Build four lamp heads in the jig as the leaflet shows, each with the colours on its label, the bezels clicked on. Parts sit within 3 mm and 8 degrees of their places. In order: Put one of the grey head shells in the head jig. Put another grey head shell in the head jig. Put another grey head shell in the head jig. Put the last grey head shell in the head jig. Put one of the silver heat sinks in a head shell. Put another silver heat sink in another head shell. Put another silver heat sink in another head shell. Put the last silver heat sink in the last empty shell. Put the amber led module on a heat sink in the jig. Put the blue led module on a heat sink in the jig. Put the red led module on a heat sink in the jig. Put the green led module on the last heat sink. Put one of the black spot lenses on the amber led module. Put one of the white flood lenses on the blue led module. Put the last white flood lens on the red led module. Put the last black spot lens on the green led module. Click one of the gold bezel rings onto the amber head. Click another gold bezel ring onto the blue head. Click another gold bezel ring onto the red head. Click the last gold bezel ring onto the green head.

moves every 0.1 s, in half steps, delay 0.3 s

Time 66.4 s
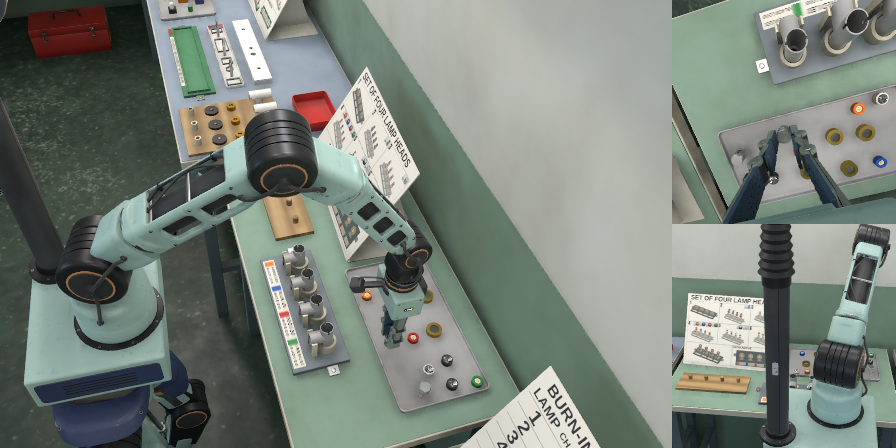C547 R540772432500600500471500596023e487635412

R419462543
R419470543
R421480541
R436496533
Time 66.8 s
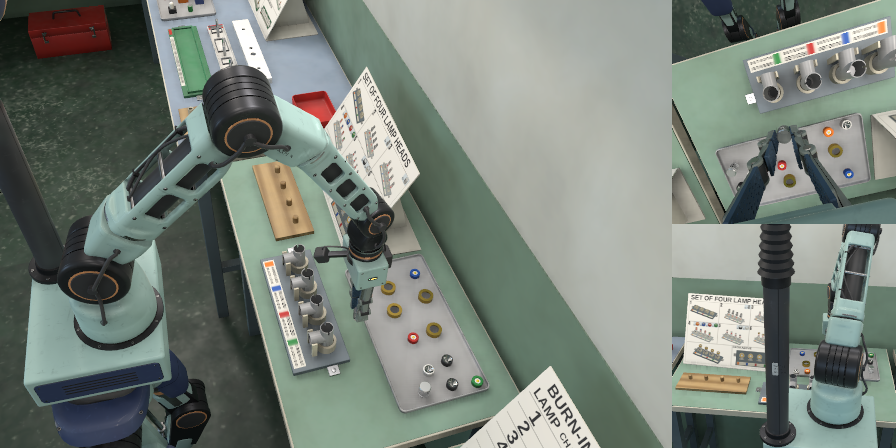C547 R522761442501600500472500596023e475623418

R452508525
R476516514
R491520504
R500514500
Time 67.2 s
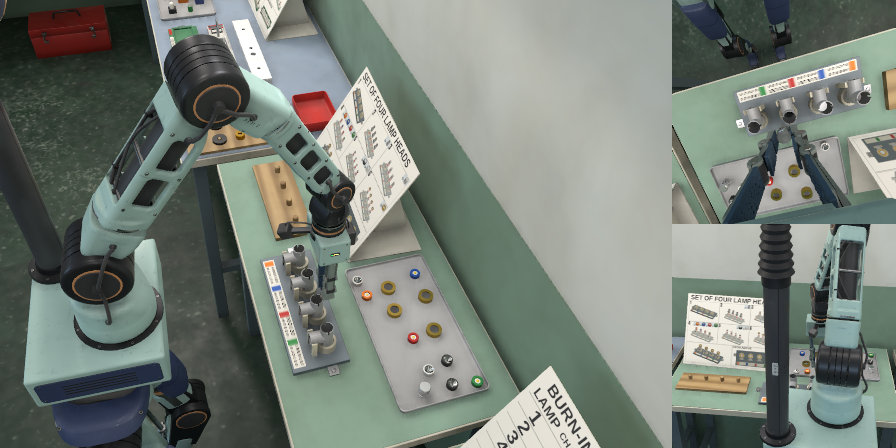C547 R506757450500600500472500596023e465616422

R502506501
R500502500
hold
hold
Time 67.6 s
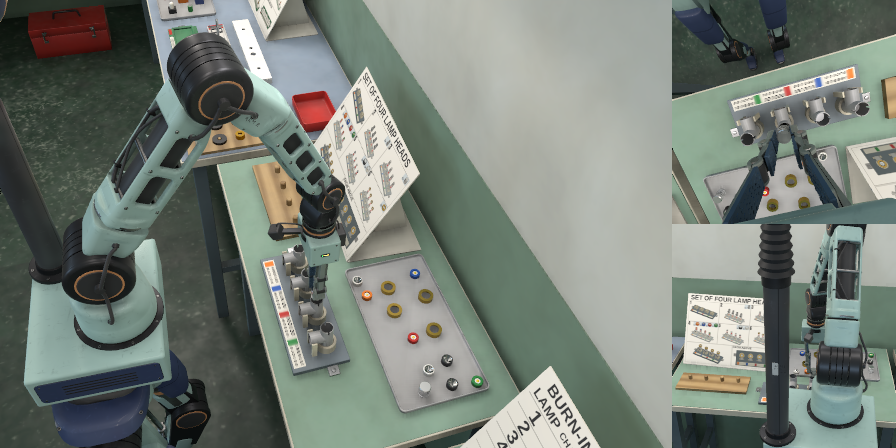C547 R503761452500600500472500596023e466617424

R500500500
R500504500
R500508500
R500510500
R500510500
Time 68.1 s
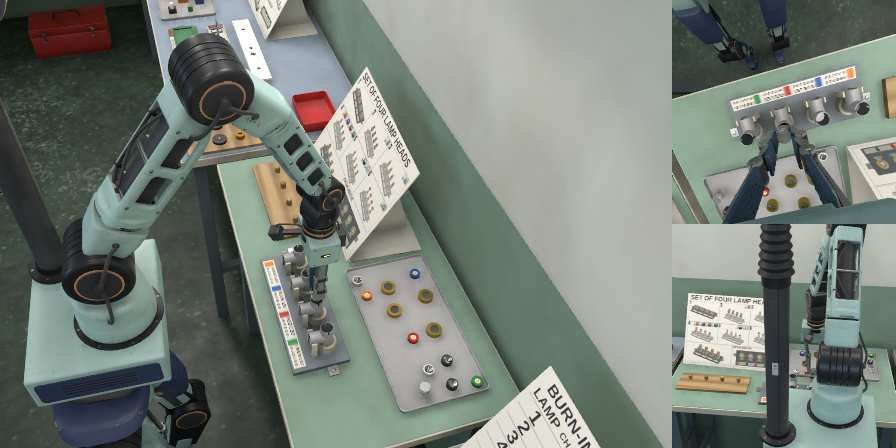C547 R503761452500600500472500596023e466617425

R500510500
R500512500
R500512500
R500510500
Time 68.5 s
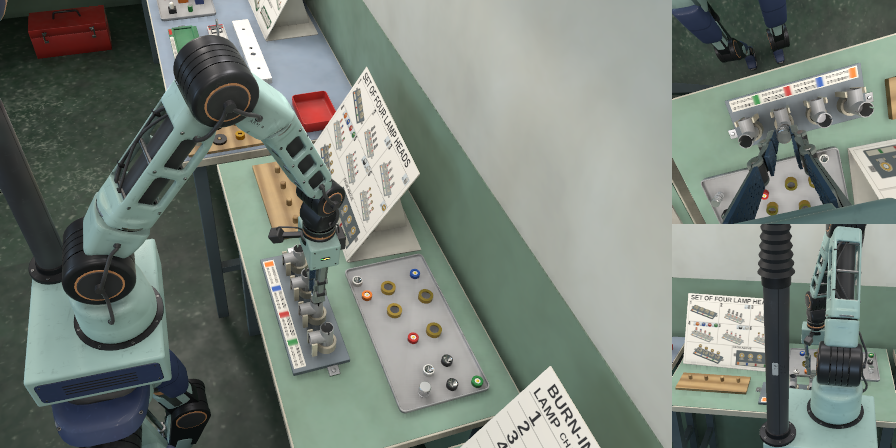C547 R503764452500600500472500596023e468618426

R500510500
R500510500
hold
hold
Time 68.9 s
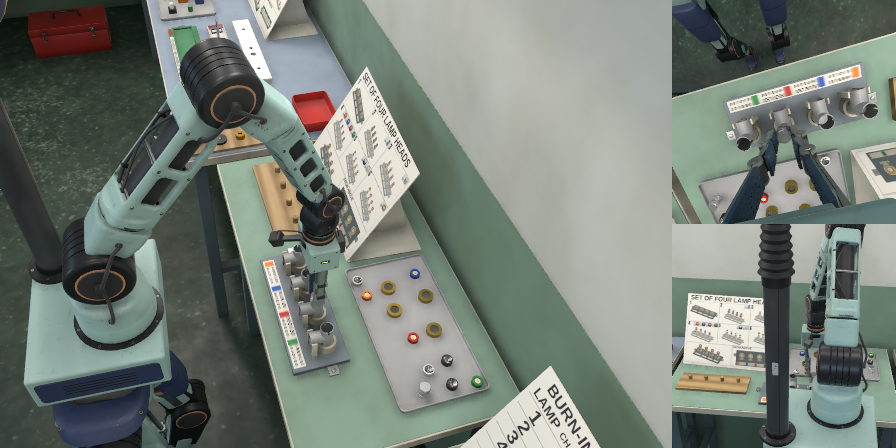C547 R503766452499600500472500596023e469620426

hold
R500500500500500500517
hold
hold
hold
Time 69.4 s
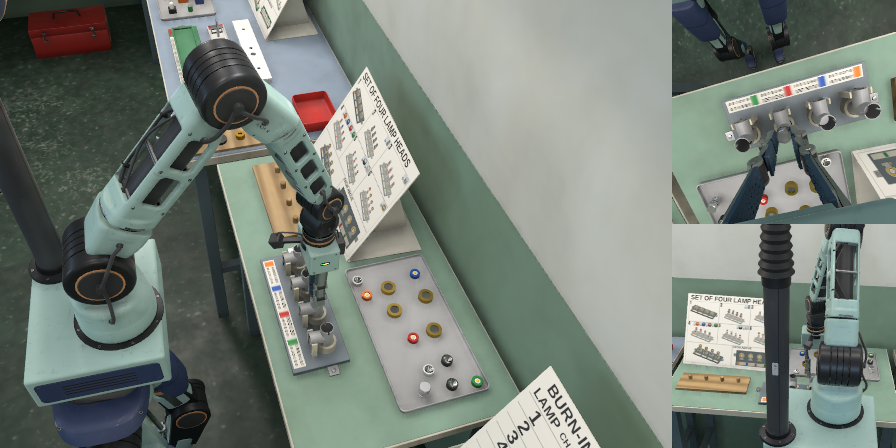C547 R503767452500600500472500596023e470620427

hold
hold
hold
hold
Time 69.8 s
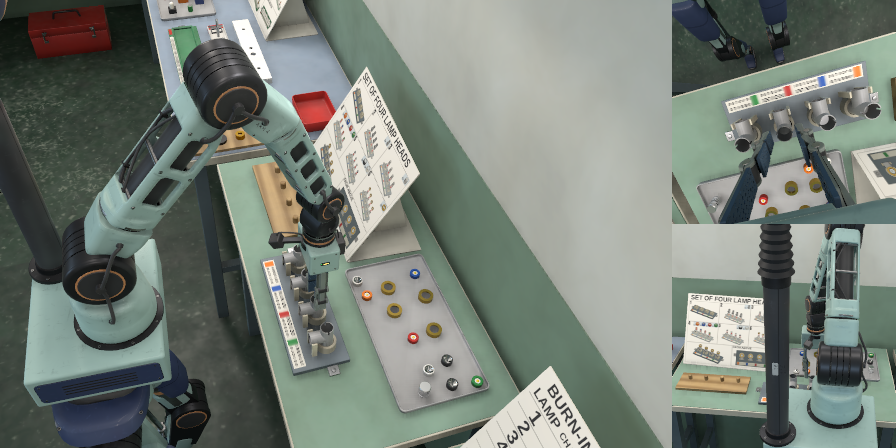C547 R503767452500600500472500596040e470620427

R500498500
R502492499
R510482492
R523476481
R551484462
R575496443
R586506433
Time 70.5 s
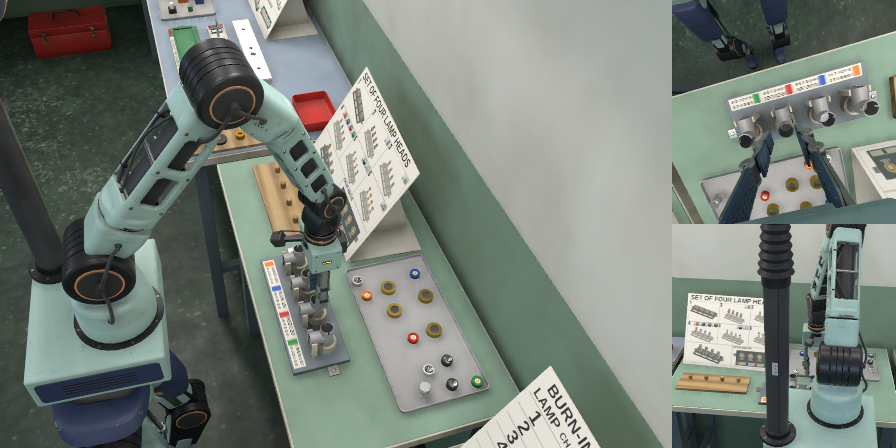C547 R504764451500600500471500596040e469619426

R588510430
R586514431
R586518431
R586520431
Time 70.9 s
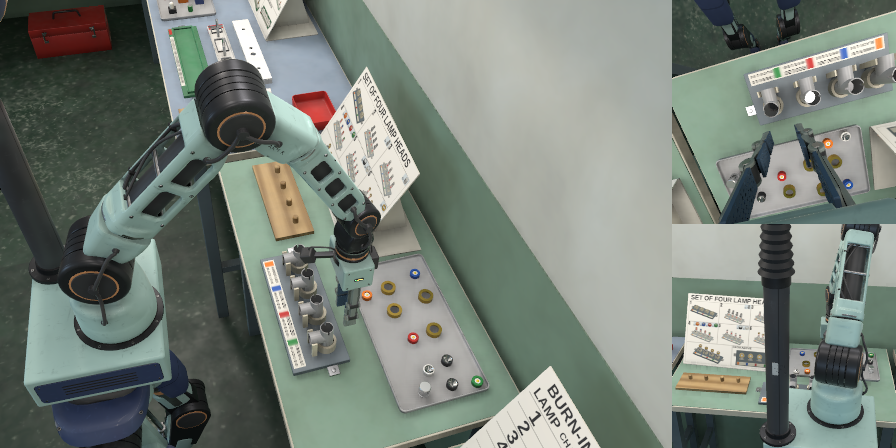C547 R520763438499600500471500596040e474622417

R586520433e540546457
R586520433
R583522435
R572524444
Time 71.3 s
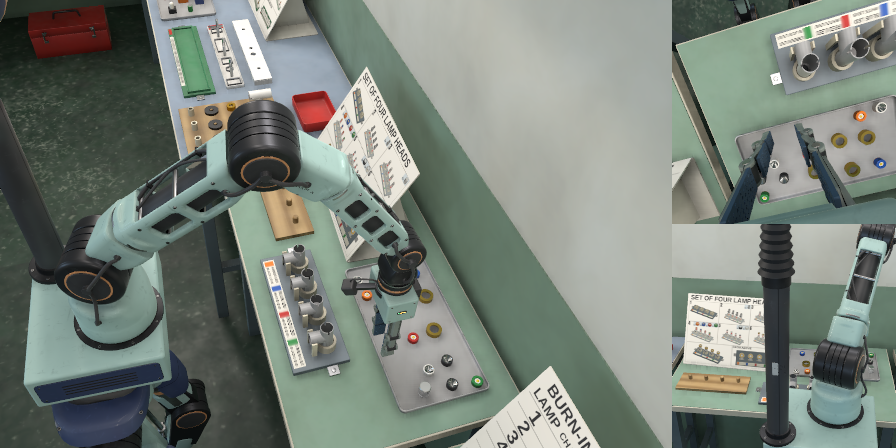C547 R539767423499600500471500596040e484630408

R554526458
R531526475
R511526490
R502518499
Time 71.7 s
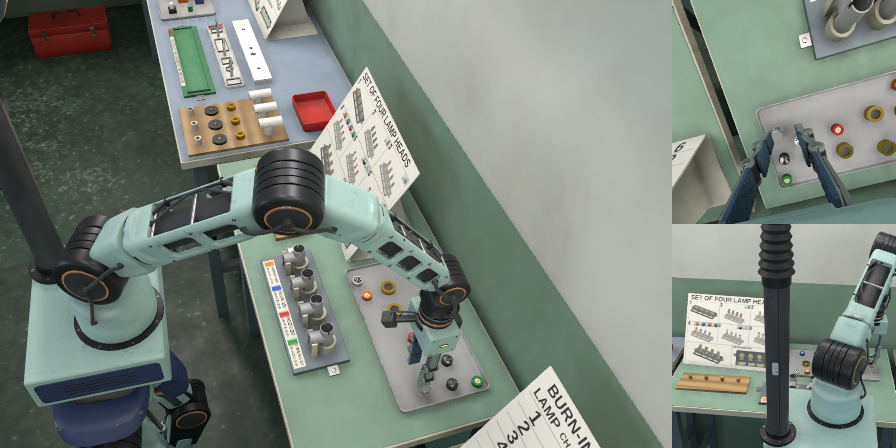C547 R556772410499600500471499596040e492642400

R502508501
hold
hold
hold
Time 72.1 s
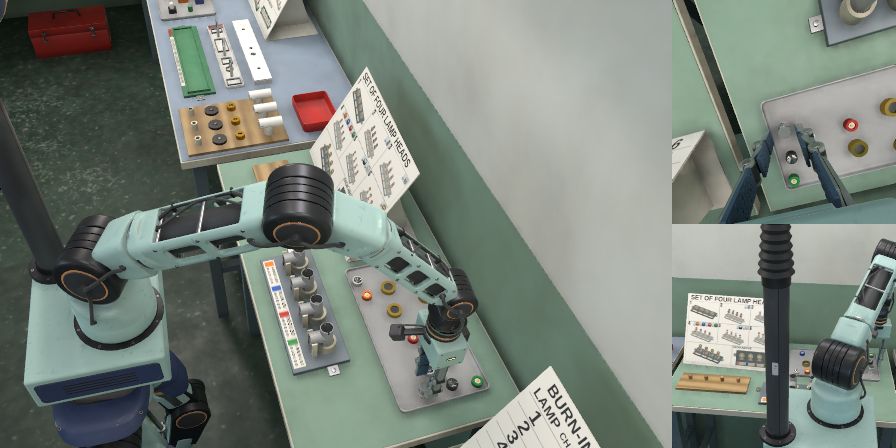C547 R558777407499600500471500596040e495648398

R500510500
R500520500
R500524500
R500518500
R500510500
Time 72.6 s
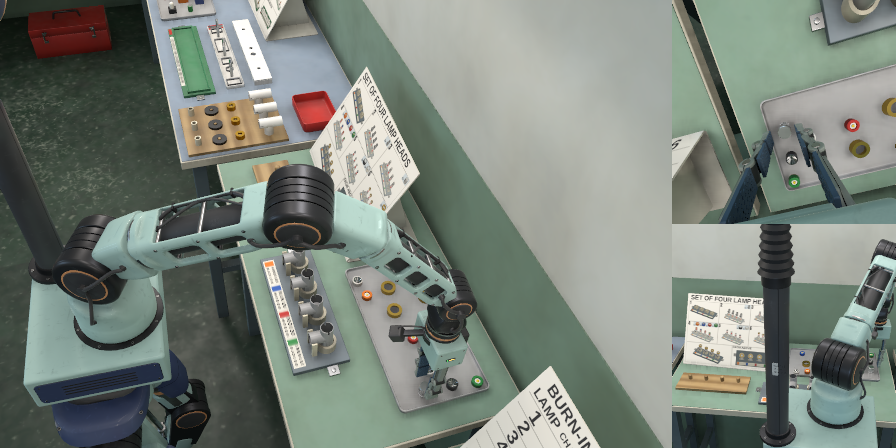C547 R558778407500600500471500596040e496649398

R499506502
hold
hold
R499500498501500498473
